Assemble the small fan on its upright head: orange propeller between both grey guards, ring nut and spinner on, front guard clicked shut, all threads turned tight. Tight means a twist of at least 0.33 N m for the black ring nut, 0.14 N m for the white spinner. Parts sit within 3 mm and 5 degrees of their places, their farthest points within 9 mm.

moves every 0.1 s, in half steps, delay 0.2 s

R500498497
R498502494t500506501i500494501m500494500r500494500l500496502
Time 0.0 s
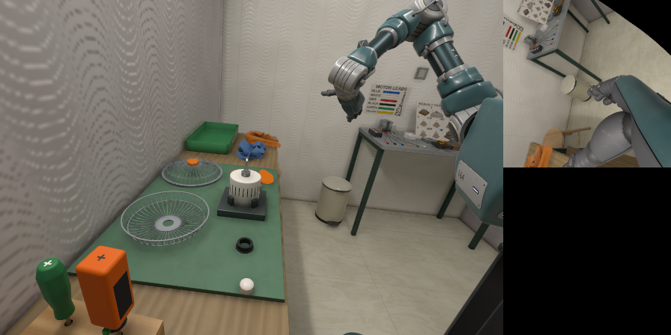C525 R576530451482532593592539504096t515488623i521606624m504606625r487607622l472604602e616466441

R492506489t500511501i500489501m500488500r500488500l500491504
R478514476499496498500t500511501i500488501m500488500r500488500
R465522466496492498500t500512500i500488500m500488500r500488500
R453530455491482494500t500512500i500489500m500488500r500488500l501495503
R445536448482466488500t500512500i500489500m500488500r500488500l501490503
R438540441476450480500t500513500i500489500m500488500r500488500l501487503
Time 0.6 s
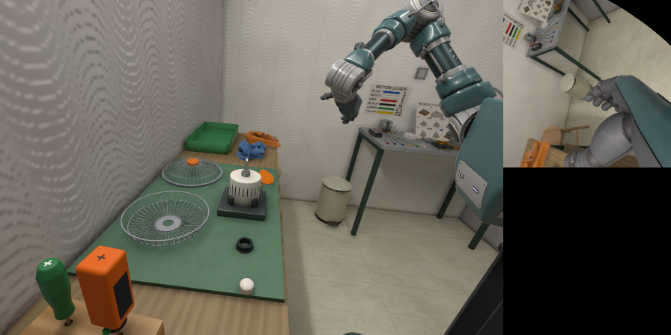C525 R571533447480534592592538507074t515502624i521590626m504592625r488592622l472596606e609467438

R434544439471438474500t500501500i500500499m500499500r500495500l500490501
R430546437471432467500t501512499i500495499m500498499r500495500l500493500
R426546438475428462500t499500500i500497500m500497500l500499500e465522493
R424546436482428458500t500503500r500496500l500496500
R423546435488428457500t500501500i500496500m500496500
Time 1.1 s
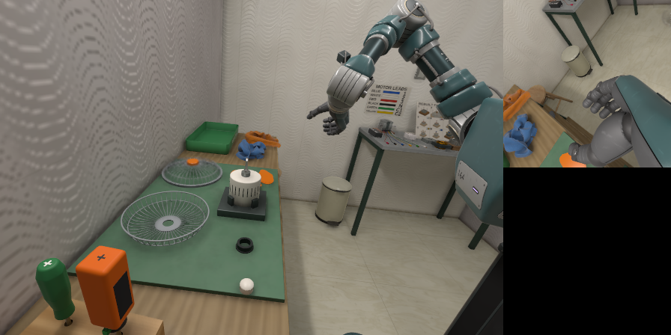C525 R553545431452560565587523543049t515516624i521580625m504581625r488579622l473581609e600473436

R423548435494428455500t501507499i500497500m500499500
R419548435502428454500t502522496i500489499m500495499
R420548434508428457500t500503500i500499500m500499500
R419548433514430458500t500511498i500493499m500495499
R421550431521430460500t499488502i500505501m500500501
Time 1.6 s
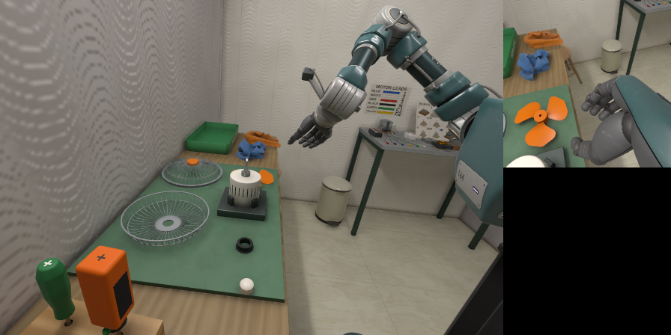C525 R533558414452582530550498587029t516529623i521571625m504575625r488576622l473578609e587480429

R420550430527428463500e443550448
R420552430533428467500e442568458
R421552431536430471500i500502500m500501500e445588475
R422552430539430479500t500499500e450600482
R424552429542428487500e458604486
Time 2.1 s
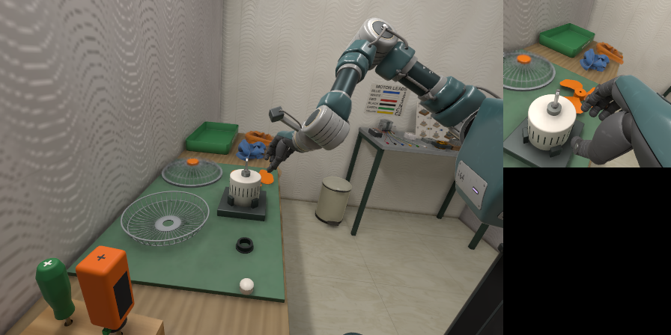C525 R514572397466591523487471595040t515519624i521574626m504574626r488576622l473578609e573494417

R424552429544428493500e465604486
R426552432545430497500e473600487
R432550436540438504500e481594487
R438546441533450508500e487588485
R445540448523464508500e489582485
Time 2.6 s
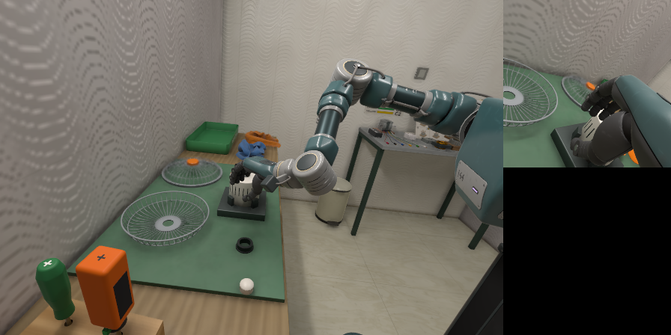C525 R494585380458584533435447555041t515519624i521575626m504575625r488576622l473578609e565519413

R451534456512478506500
R463524470505490504500e497560482
R475514479
R490510490
R496502495
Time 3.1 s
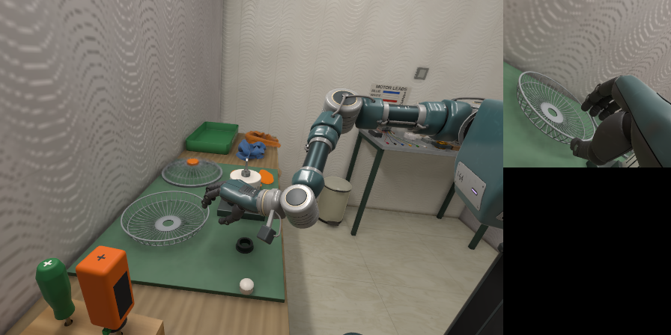C525 R482593368447578534428438531041t515519624i521575626m504575625r488576622l473578609e563534408

hold
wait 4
R503498498
hold
hold
hold
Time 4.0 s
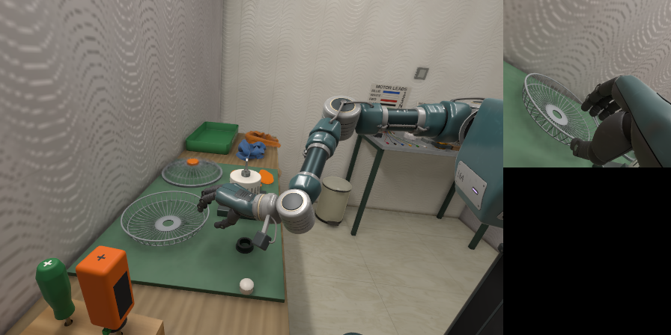C525 R481594367447578534428437531041t515519624i521575626m504575625r488576622l473578609e563535407

R498506501t500503500i500496500m500496500r500496500l500497500
R494514505t500505500i500495500m500495500r500495500l500495500
R484528509500498500500i500494500m500495500r500495500l500495500e500512493
R478540514t500504500i500494500m500495500r500495500l500495500e498516484
R475546516t500504500i500494500m500495500r500495500l500495500e498518477
R475544513i500494500m500495500r500495500l500495500e500526480
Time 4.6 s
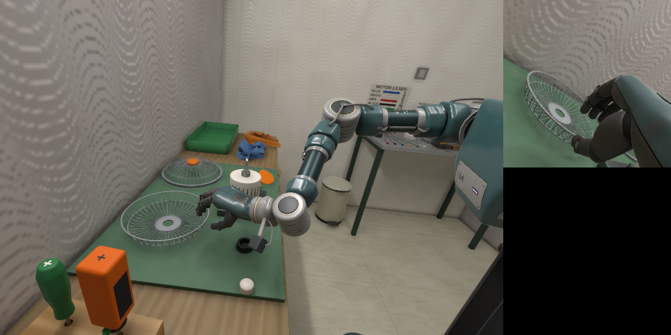C525 R478599369447578534428437530030t515524624i521569626m504569625r488570622l473572609e563537406

R478538511t500504500i500494500m500495500r500495500l500495500e500524480
R484532509t500504500i500494500m500495500r500495500l500495500e500522483
R491518504t500504500i500494500m500495500r500495500l500495500
R497514502t499504500i500494500m500495500r500495500l500495500
Rt499504500i500494500m500495500r500495500l500495500
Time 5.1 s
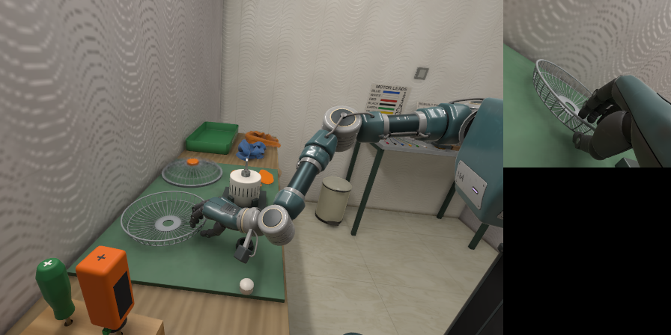C525 R473608372447578533428437530016t516529624i521559626m504562626r488562622l472564609e563542401

Rt500504500i500494500m500495500r500494500l500495500
R502498499t500505500i500494500m500494500r500494500l500495500
Rt500505500i500498499m500494500r500494500l500495500
Rt500505500m500495500l500495500
Rt500501499i500497499m500499499r500495499l500494500
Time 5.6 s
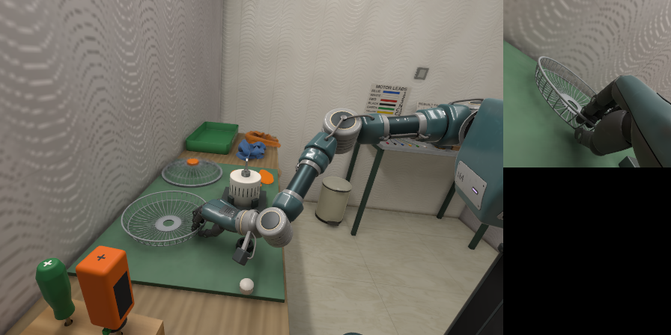C525 R472609372446578533428437530003t515535625i521552626m504553626r487554622l472557609e563542401

Rt502516494i499489496m500497497r500497498l500494500
Rt504530486i498480492m500494496r501495498
Rt505539478i497476488m501491495r501495498l501498499
R502494499r501495498l502497499
R502484499i497475487m501492496
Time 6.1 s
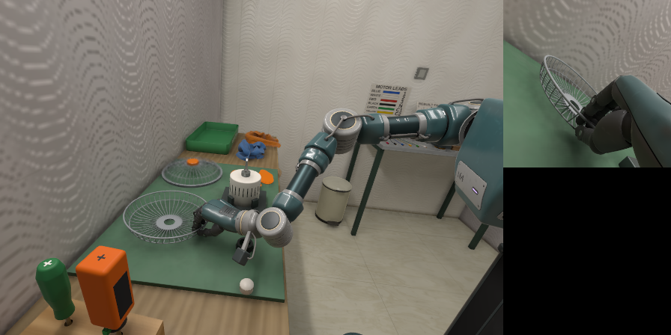C525 R472609372447578533428437530000t516538624i521551626m504549624r488551622l472551610e563542401

R503466500t504537479r501495498l501498499
R506444501e499476523
R511418505501502502500e501470536
R519400506503504500500e506464545
R531390512503504500500e509458553
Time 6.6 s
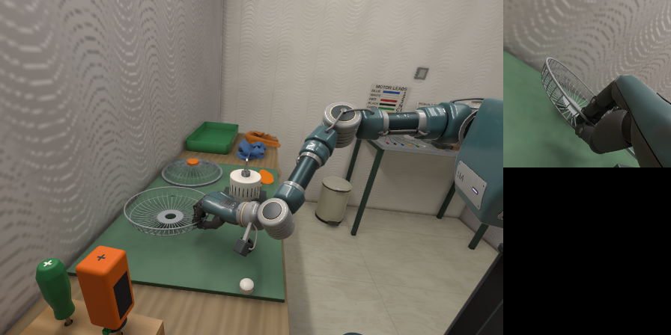C525 R473596373447578534428437531000t516539623i521551626m505549624r488550622l473549608e563537406

R544390517504504499500e513460562
R554394523504506499500
R558396522504506499500e517424544
R560396525504506499500e521408539
R570410528504506499500e527418544
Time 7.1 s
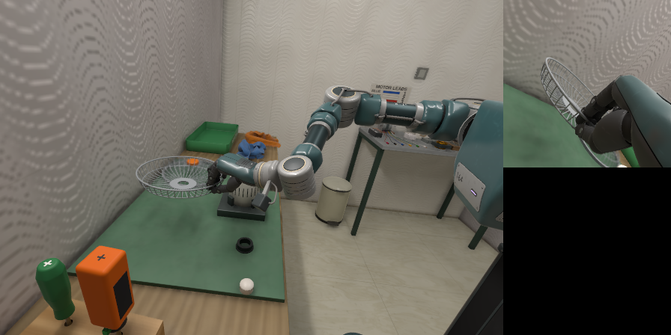C525 R483572377449577538429437532000t516539623i521551626m505549624r488550622l473549608e566524419

R583432536503506498500e534426547
R595452543503506498500t503536480m500491495r501495497l500501501e538428546
R603478547503506498500e540442545
R603498547504506499500e537448535
R593510544504506499500r500496498l501499500e532462531
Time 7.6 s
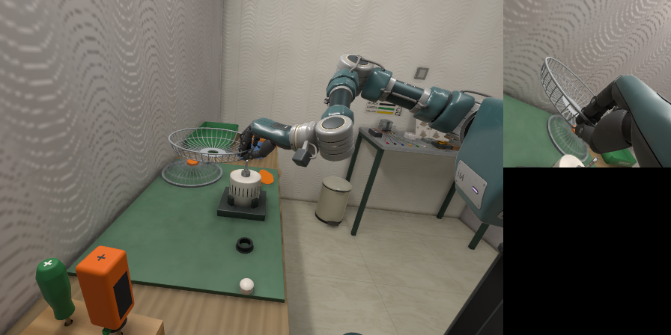C525 R504556387451577542429437533000t516539623i521551626m507549624r488550621l473549609e574505431

R577512535503504498500e526474526
R558512525e521476515
R537510517502502499500e514478505
R520506508e506484498
R508502501e502494499
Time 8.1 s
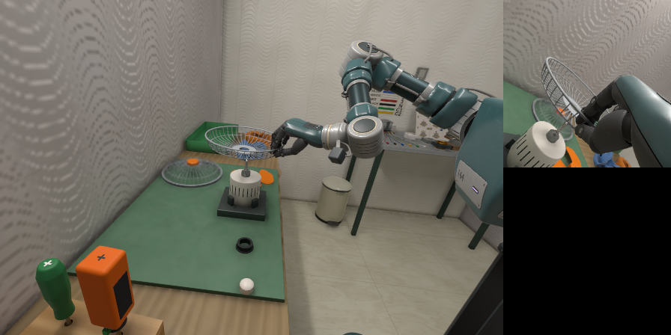C525 R522559396453576544430437534000t517538623i521551626m507549624r487550621l473549609e581497436

hold
Rt502536480m498490494r501495498
hold
hold
hold
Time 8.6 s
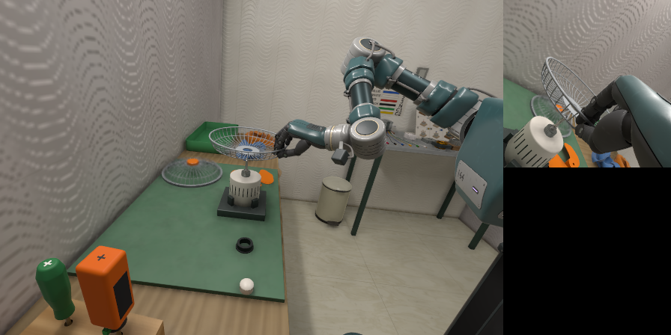C525 R522559397454577544430438534000t516538623i521551626m506549624r488550621l473549609e581496436

hold
R501500494
hold
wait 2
R500504497
R502510499
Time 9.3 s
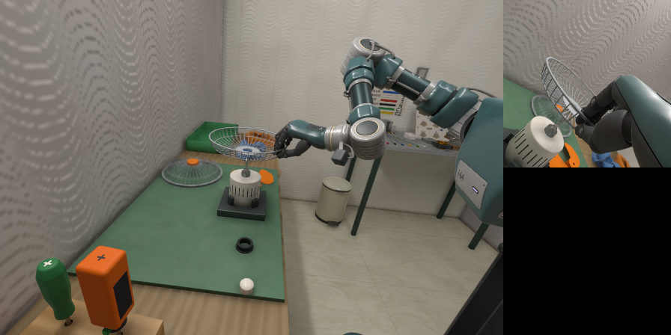C525 R522559396454577544430438534000t516538623i521551626m505549624r488550622l473549609e581496436

R502524499502500499500
R500534500
R500544500500500497500
R500546500
R502544499
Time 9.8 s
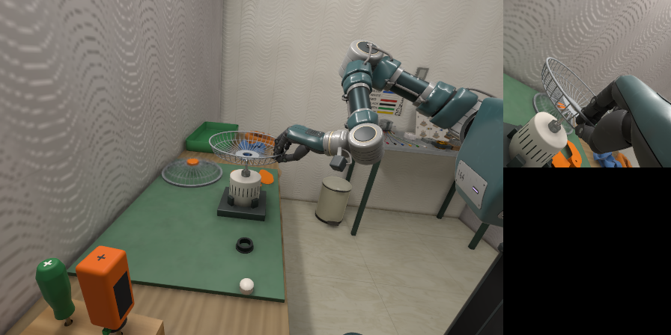C525 R522565397454577545429438534000t516538623i521551626m505549624r488550622l473549609e579500435

R502534499
R502522496
R502512496
R502506496
Rt501536480m500491494l500499499
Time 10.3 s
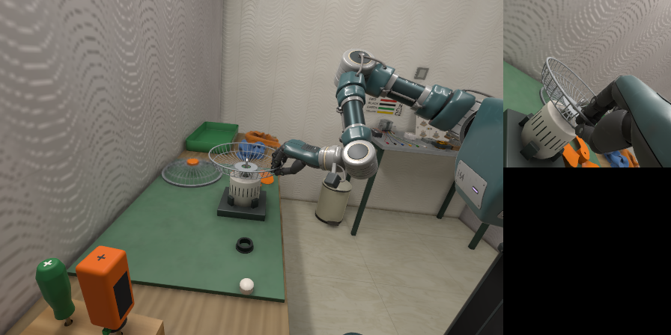C525 R522573397455577544428439534000t516538623i521551626m505549624r488550622l473549609e576505434

hold
hold
R500500497m497489493
R500502497
R502506499
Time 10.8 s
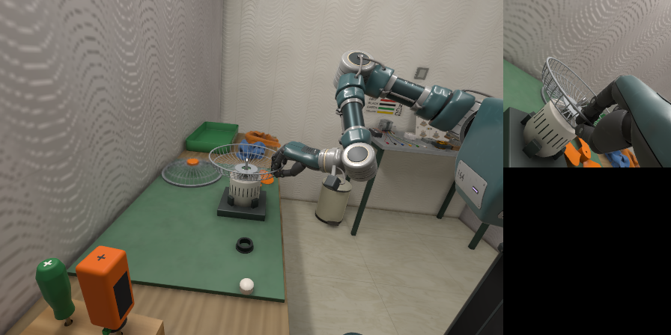C525 R522574397455577544428439534000t516538624i521551626m508549623r488550621l473548608e576505434

R502510499
R502514499
R500516497
R500516497
R500516497
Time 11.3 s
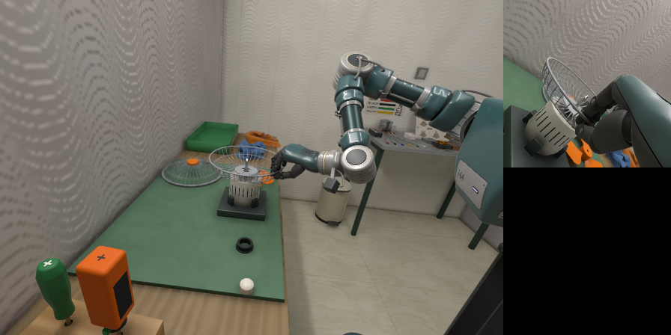C525 R522577397455577544428439534000t516538623i521551626m506549623r488550621l472548608e575507433

R500512497
R500506497
Rt500536481l502500500
R503500498
hold
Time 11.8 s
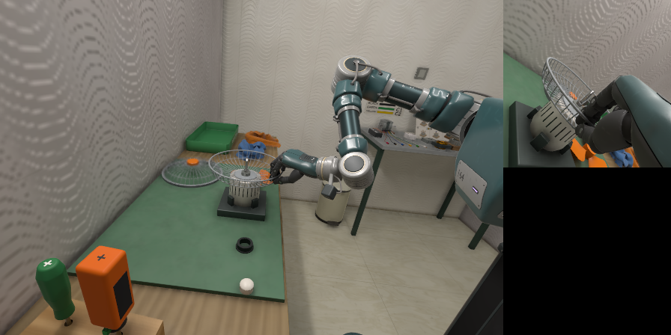C525 R522580397455577544428439534000t516538624i521551626m506549623r488550621l472548608e574509433

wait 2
R500498497t499520492i498487495m499494497r501497499l500501500
Rt500501500i500499500m500499500r500499500l499500500
R502496496t500499500i500501500m500501500r500501500l500501500
R502494496t500499500i502503501m501502500r500502500l500502500
R505492494t500499499i501505501m501503500r500503500l500503500
